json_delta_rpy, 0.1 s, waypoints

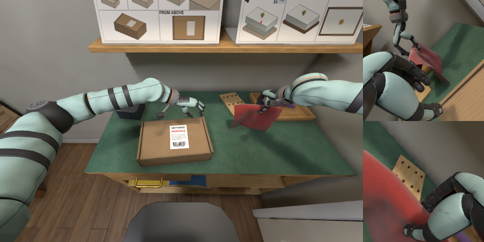R 538 -349 147, 3 1 -100, 100 1 3, 21, tips 14 18 105, 13 52 106, 3 51 105. L 496 -62 144, 2 -39 -92, -3 92 -39, 29, tips 12 -19 104, 18 -60 105, 3 -60 105. Base. Head 0 43. Camera 155 -1 536, 62 0 -79, 0 -100 0

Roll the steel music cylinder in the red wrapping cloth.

{"right": {"position": {"x": -0.3, "y": 0.3, "z": -0.1}, "grip": 0.07, "thumb": {"thumb_x": 1.5, "thumb_y": 28.6, "thumb_z": -9.6}, "index": {"index_x": 3.0, "index_y": -20.2, "index_z": -8.1}, "middle": {"middle_x": 0.9, "middle_y": -9.1, "middle_z": -4.2}}, "left": {"position": {"x": -0.1, "y": -0.1, "z": -0.3}, "rotation": {"roll": -0.2, "pitch": 0.2, "yaw": 0.9}, "grip": 0.36, "thumb": {"thumb_x": 0.1, "thumb_y": -0.6, "thumb_z": 0.0}, "index": {"index_x": 0.0, "index_y": 0.6, "index_z": 0.0}, "middle": {"middle_x": 0.0, "middle_y": -0.1, "middle_z": 0.0}}, "base": {"forward": 0.0, "left": -0.1, "turn_left": 0.0}, "head": {"pan": -0.1, "tilt": -0.1}}
